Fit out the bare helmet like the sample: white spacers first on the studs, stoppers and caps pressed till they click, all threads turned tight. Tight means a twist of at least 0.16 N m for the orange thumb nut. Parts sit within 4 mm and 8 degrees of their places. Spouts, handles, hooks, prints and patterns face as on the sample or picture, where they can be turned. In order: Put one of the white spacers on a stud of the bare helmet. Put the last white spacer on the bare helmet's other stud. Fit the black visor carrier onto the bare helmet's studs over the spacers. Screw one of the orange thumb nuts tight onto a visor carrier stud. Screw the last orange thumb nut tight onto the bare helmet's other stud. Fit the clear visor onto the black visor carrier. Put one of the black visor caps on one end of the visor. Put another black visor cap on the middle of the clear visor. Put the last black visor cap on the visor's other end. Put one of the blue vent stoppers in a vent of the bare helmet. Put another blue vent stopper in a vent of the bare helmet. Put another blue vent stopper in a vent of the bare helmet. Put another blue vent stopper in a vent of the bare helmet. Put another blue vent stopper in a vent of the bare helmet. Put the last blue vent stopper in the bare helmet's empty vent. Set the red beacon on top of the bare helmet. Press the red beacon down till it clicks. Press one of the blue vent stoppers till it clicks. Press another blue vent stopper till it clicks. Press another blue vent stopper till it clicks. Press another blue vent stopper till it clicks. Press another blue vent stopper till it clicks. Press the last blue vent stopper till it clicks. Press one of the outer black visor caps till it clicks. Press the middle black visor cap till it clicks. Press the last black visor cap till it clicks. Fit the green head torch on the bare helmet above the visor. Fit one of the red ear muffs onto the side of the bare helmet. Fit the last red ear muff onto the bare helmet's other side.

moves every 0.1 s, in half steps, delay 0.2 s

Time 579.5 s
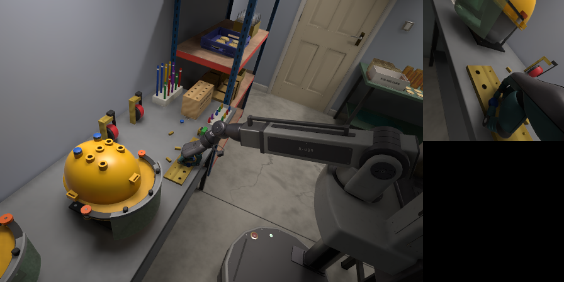C540 R510692428496600499403496477003t518531604i518563605m507534582r492531574l483531565e557634427

Rm500499496r500499496l501499496
R498496501i501494497m500499496r500499496l501500496
R498488501m500499496r500499496l500500497
R495476496m500499496r500499496l500500498
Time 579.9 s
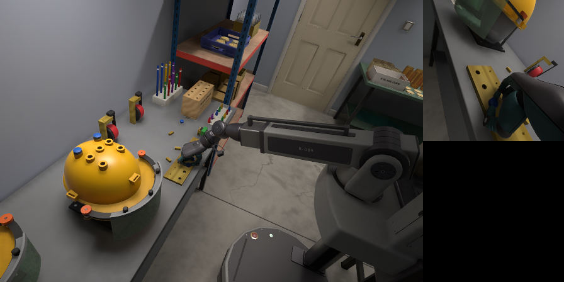C540 R510692428496600499403496477002t518531604i518563605m507533577r492529570l484530560e557634427

R487464489t500504497m500499496r500500496l500500498
R479452480
R468436470i501495498m500500497r500500497
R461422462
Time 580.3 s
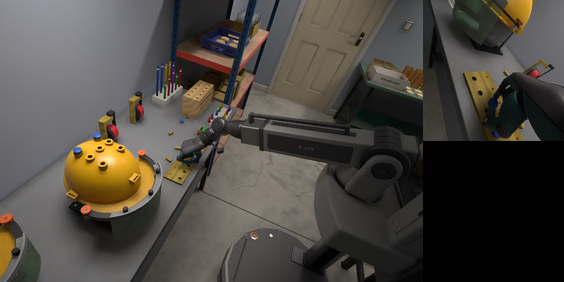C540 R507684425496600499403496477001t518531604i519563604m507532573r492529566l483531557e555627424

R456416456m500501498r500500497
R455416452
R454416450
R452416450
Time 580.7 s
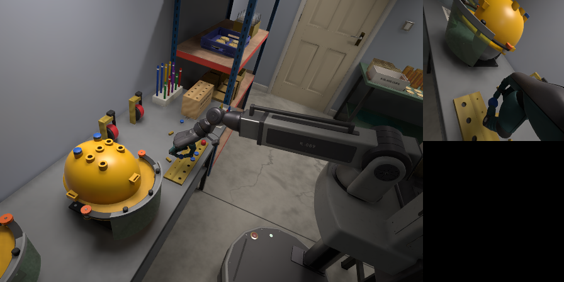C540 R498666416496600499403496477001t518531604i519563605m507532570r492528565l483531556e548612416

R452418450
R451422448
R450424446
R449424444
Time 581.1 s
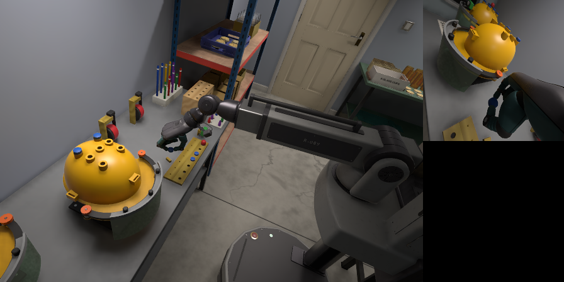C540 R488648404496600500403496477001t518531604i519563605m507533570r492528564l483531556e539597407

R446428444
R442434441
R438438439
R435444436
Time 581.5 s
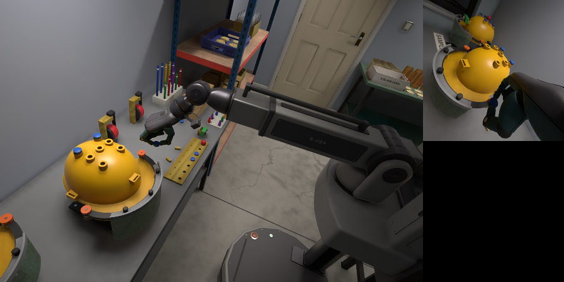C540 R476631391496600500403496477001t518531604i519563605m507533570r492528564l483531556e528584396

R427452436
R422466439
R416480440
R415494446
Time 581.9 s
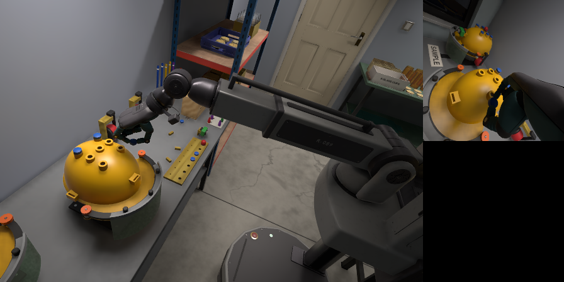C540 R460621376497600499403497477001t518531604i519563605m507533570r492528564l483531556e512575385

R420506455
R434514467
R452514482
R472508491
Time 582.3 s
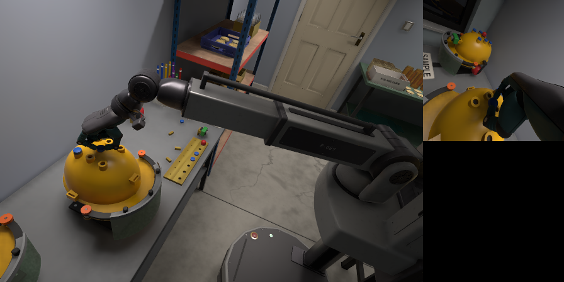C540 R442622365497600499403497477001t518531604i519563605m507533570r492528564l483531556e495575376

R489504497
hold
hold
hold
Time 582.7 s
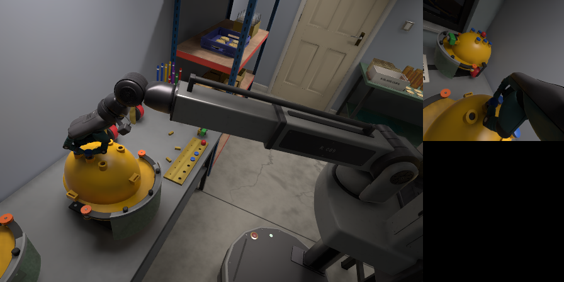C540 R439623364496600499403496477001t518531604i519563605m507533570r492528564l483531556e491576375

hold
hold
R500498504
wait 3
R501500502
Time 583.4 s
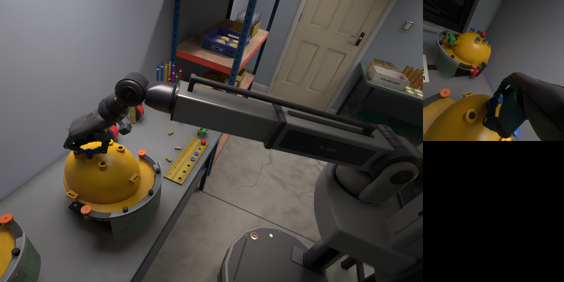C540 R439623364496600499403496477001t518531604i519563605m507533570r492528564l483531556e492576375

R504504502
R503508505
R502508503t498503497
R501508502
R501506502
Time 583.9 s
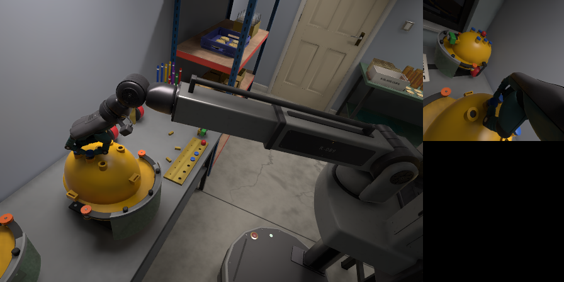C540 R439624364496600499403496477001t518531604i519563605m507533570r492528564l483531556e492578375

R499506503
R499508503
hold
R501498502t500502498
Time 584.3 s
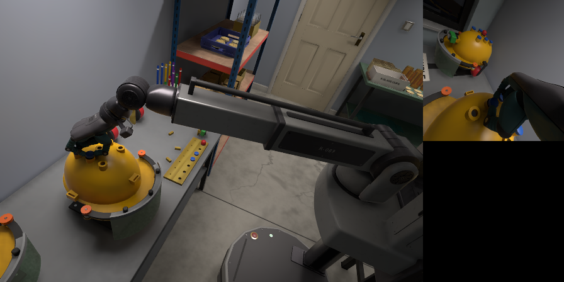C540 R439626364496600499403496477001t517532604i519564605m507533570r492528564l483531556e492579375

hold
hold
hold
hold
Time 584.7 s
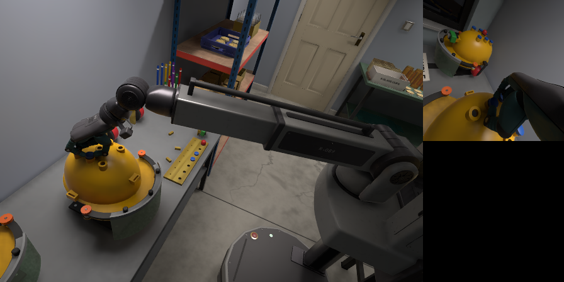C540 R439626364496600499403496477001t517532604i519564605m507533570r492528564l483531556e492579375

hold
Rt500502499i500495498
Rt500501499i500498499r500500499
Rt500499500i500501500r500500499l501500500
Rr499500500l500500499
Rt500498500i500501500r499500500l500500501
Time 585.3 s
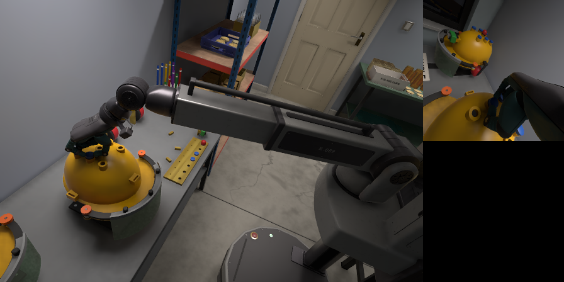C540 R439626364496600499403496477002t517532604i518565605m507533570r492528564l483531556e492579375

Rr500500499l500500501
Rt500497500i500503500r501500500
Rt500494501i500506500m500500505r500500503l500500502
Ri499505500m500501510r500499505l500500508
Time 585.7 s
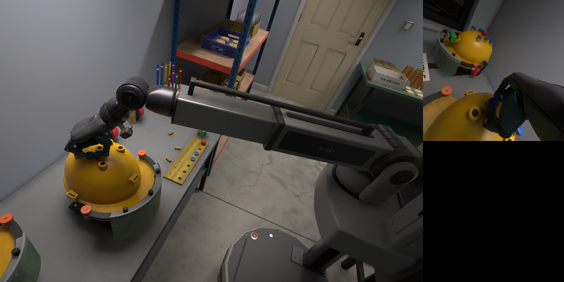C540 R439626364496600499403496477005t517530604i518567605m507533570r492528565l483531556e492579375

Rt500497500m500502511r499502509l500500507
R499496503i499500500m499503510l500501509
R499486503m499503507r500501504
R502476503m500501503r500501503l500501505
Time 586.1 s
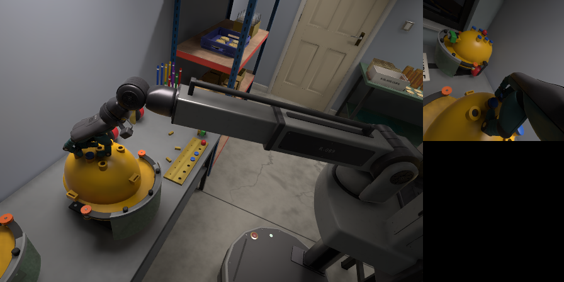C540 R439625364496600499403496477013t517525604i517572605m507534582r492530573l483531564e492579375

R509476511m500501503r500501503l499501504
R518478522l500501502
R533482541l500501502
R550486557
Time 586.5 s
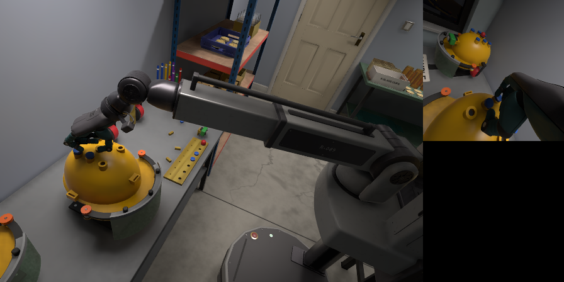C540 R441621366496600499403496477014t517525604i517571606m506536586r492531578l482532569e494575377

R564494569
R571504577l500500501
R574518577
R573528576
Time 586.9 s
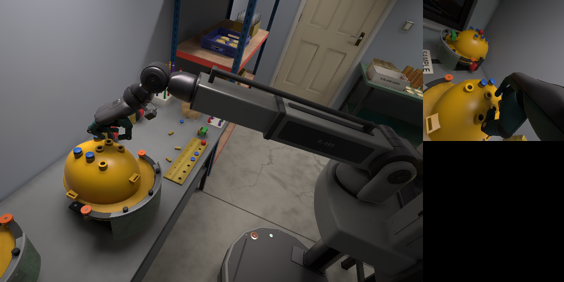C540 R454619380496600499403496477014t517525604i517571606m506536587r492531578l482532570e507574389

R571538572
R567546570
R565554566
R563560563
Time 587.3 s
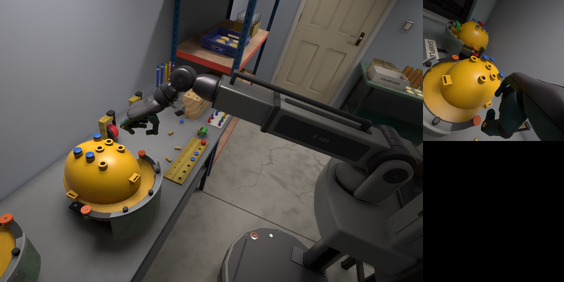C540 R470627396496600499403495477014t517525604i517571606m506536587r492531578l482532570e522581401

R559564560
R558570559
R556574555
R555576554
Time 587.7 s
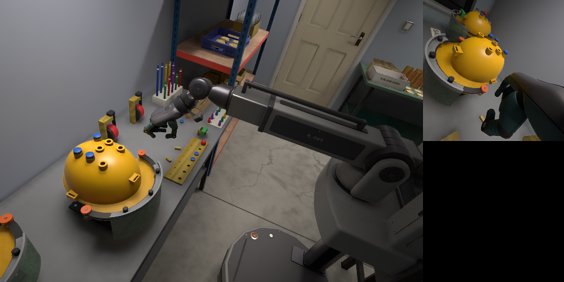C540 R484642409495600499403495477014t517525604i517571606m506536587r492531578l482532570e535593412

R552576553
R551578551
R550580549
R550580549
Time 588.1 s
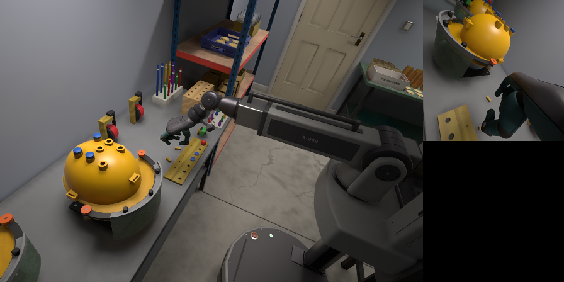C540 R496659421495600499403495477014t517525604i517571606m506536587r492531578l482532570e546607421

R549580552
R549578552
R547568551
R542556547
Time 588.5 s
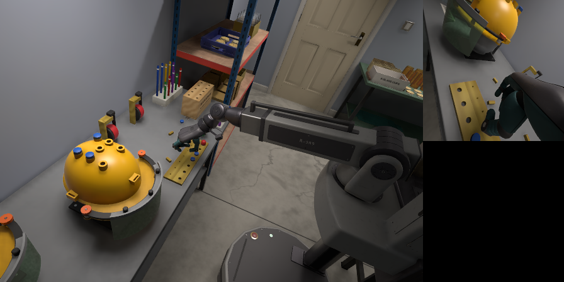C540 R507677431495600499403495477014t517525604i517571606m506536587r492531578l482532570e555621430

R531540537
R520524526
R510510513
R502504503
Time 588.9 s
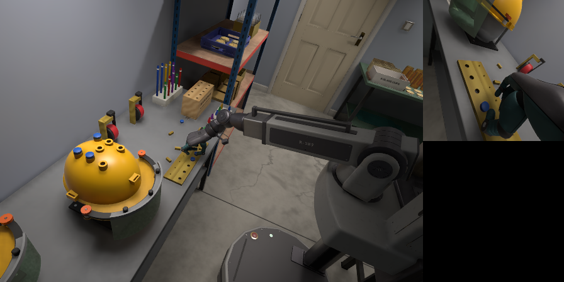C540 R514686440495600499403495477014t517525604i517571606m506536587r492531578l482532570e561629436

hold
R498500501
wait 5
R496508493
R495514487
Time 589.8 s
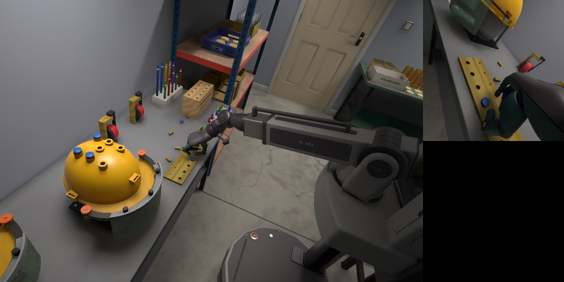C540 R514686440496600499403496477014t517525604i517571606m506536587r492531578l482532570e561629437

R495518487
R497522490
R498522497
R498518501
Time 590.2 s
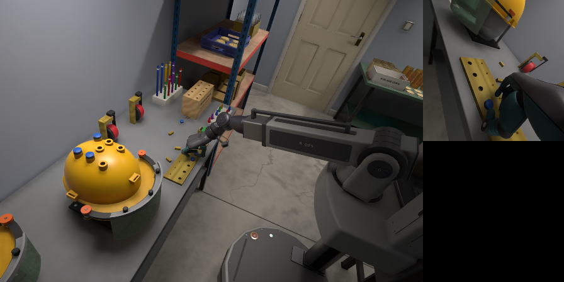C540 R514690437496600499403496477014t517525604i517571606m506536587r492531578l482532570e560633434

R498510501
hold
hold
Rt501503500i501496500
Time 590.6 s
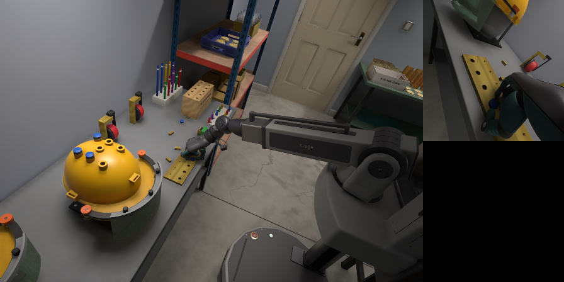C540 R513692437496600499403496477014t517525604i517571605m506536587r492531578l482532570e560634434

Rt501505501i501495500
hold
Rt500503500i500495499
Ri500495499
R499502503t500502500i500495499
Rt500502501i500496500
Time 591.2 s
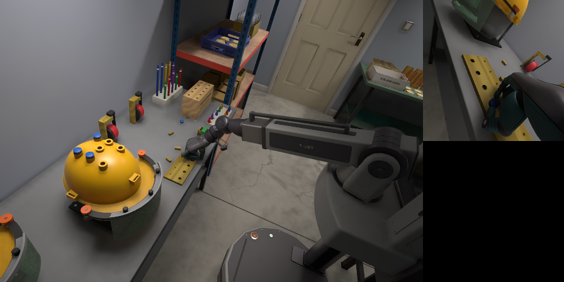C540 R513692437496600499403496477006t517529604i518565605m506536587r492531578l482532570e560634434

Rt500500499i500499500
R500502500t500502499i501497498m500499496r500499497l501500498
Rt501503498i501496497m500498496r500499496l502499496
Rt501505499i501495498m500498496r500499496
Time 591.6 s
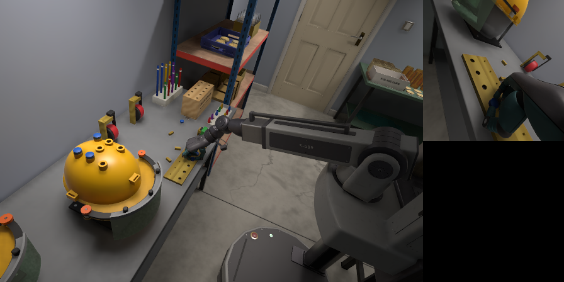C540 R513692437496600499403496477005t517529604i518563605m506536587r492531578l482532570e560634434

R498502501t500504499m500498496r500499496l502499496
Rm500498496r500499496l501499496
Rt500504498m500499496r500499496l501499496
Ri501494498m500499496r500499496l501499496
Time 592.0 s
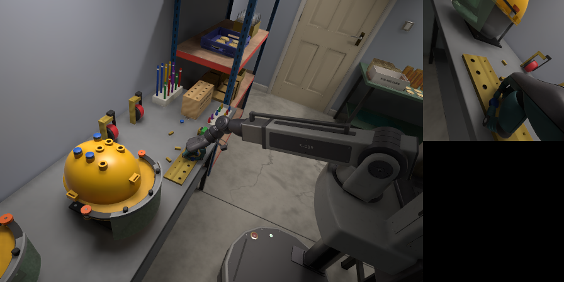C540 R514692437496600499403496477002t518531604i519563605m506534581r492530574l483531565e560634434

R498496501m500499496r500499496
R498486501m500499496r500499496l500500498
R494470497m501499496r500499496
R485452490
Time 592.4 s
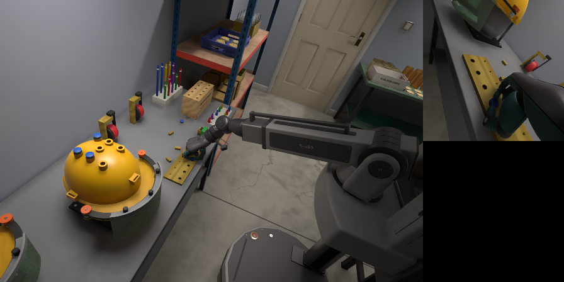C540 R514691437496600499403496477001t518531604i519563605m506532576r492528569l484529560e560633434

R473436481m500500497r500500497l500501499
R459424471
R449420461
R444420456m500501498r500500497l501501499
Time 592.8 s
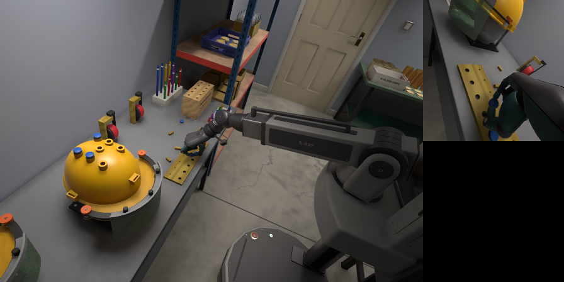C540 R509680434496600499403496477001t518531604i519563605m507532572r492528567l483530558e556622431

R441422456
R441422456
R442424453
R442424453
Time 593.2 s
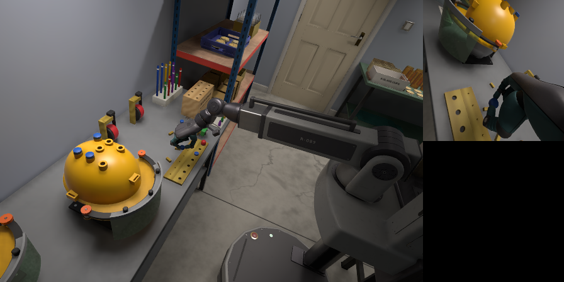C540 R497662424496600499403496477001t518531604i519563605m507533570r492528565l483531557e545607422

R439426452
R438426451
R438428451
R437430449
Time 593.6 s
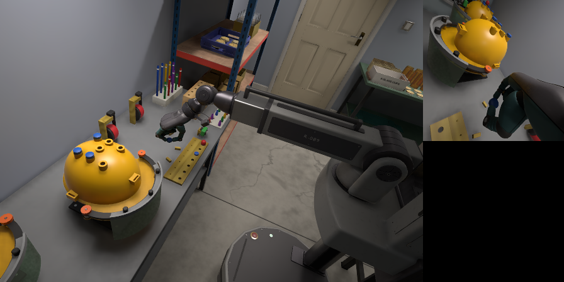C540 R484645413496600499403496477001t518531604i519563605m507533570r492528564l483531556e533593414

R435436445
R434442444
R429450442
R424460438
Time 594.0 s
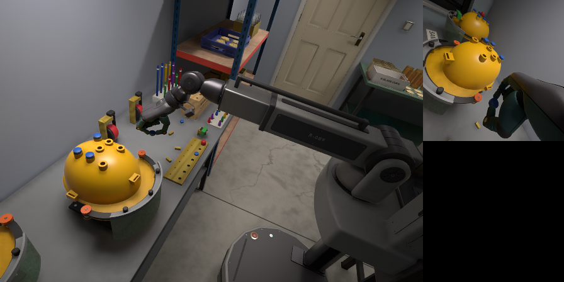C540 R470630401497600499403497477001t518531604i519563605m507533570r492528564l483531556e520581404

R425474440
R428490445
R441500456
R459506471
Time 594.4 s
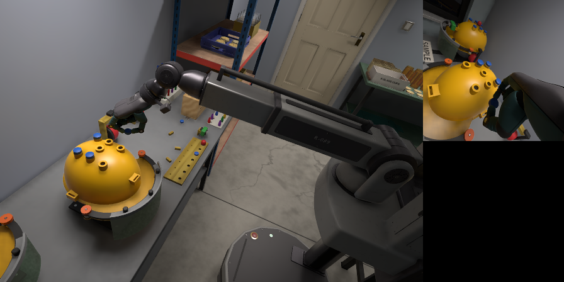C540 R454622387497600499403497477001t518531604i519563605m507533570r492528564l483531556e504576393

R477504485
R491502496
hold
hold
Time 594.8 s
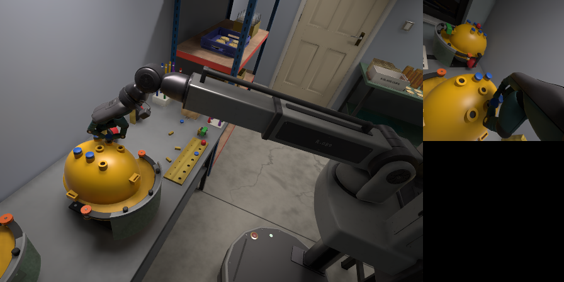C540 R446623381496600499403496477001t518531604i519563605m507533570r492528564l483531556e498577389

hold
hold
R502498503
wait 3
R502502503
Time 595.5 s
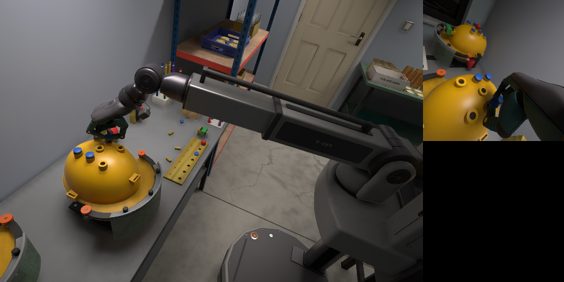C540 R446623381496600499403496477001t518531604i519563605m507533570r492528564l483531556e498577389

R502506503
R501506502
R501506502
R499508503
R499508503
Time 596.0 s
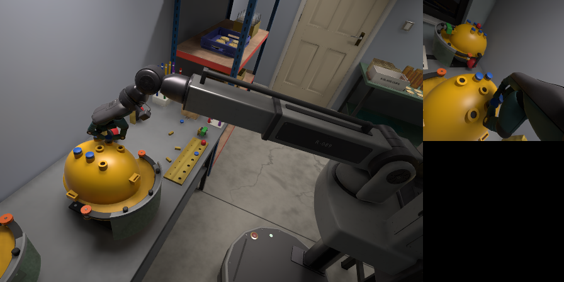C540 R446624381496600499403496477001t518531604i519563605m507533570r492528564l483531556e499578389

R499508503
R501506502
R501504502
R499500503
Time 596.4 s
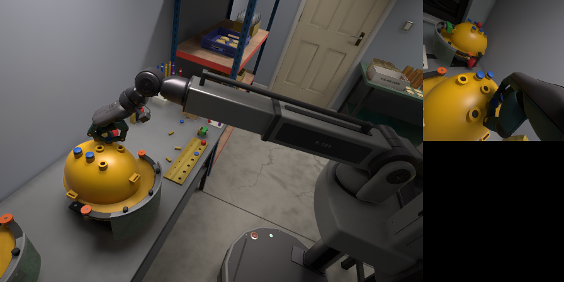C540 R446626381496600499403496477001t518531604i519563605m507533570r492528564l483531556e499579389

hold
hold
hold
hold
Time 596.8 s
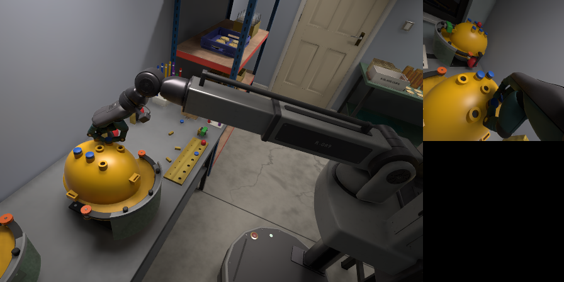C540 R446626381496600499403496477001t518531604i519563605m507533570r492528564l483531556e498579389

hold
R501500502t500502498i500497498
Rt500501500i500499500r500500499
Rt500499500i500501500r500500501
Rr499500500
Rt500498500i500501500r500500499
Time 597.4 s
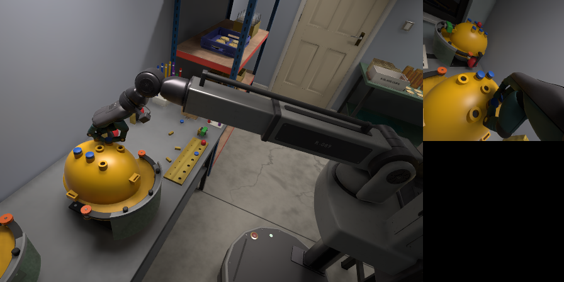C540 R446626381496600499403496477002t518531604i518564606m507533570r493528565l483531557e499579389

Rt500498500r500500499
Rt500495500i500504500
Rt499494501i499506500m500501507r499501505l499500502
Rt499496500m500502509r499501506l499500508
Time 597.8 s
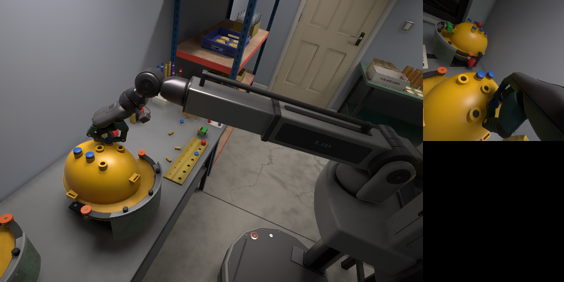C540 R446626381496600499403496477006t518528604i518566606m507533570r493528565l483531557e499579389

Rm500502509l500500506
R499494503m499502508r500502507l500501509
R499482503m499502507r500502506l500501505
R504474507m500502506l499502504
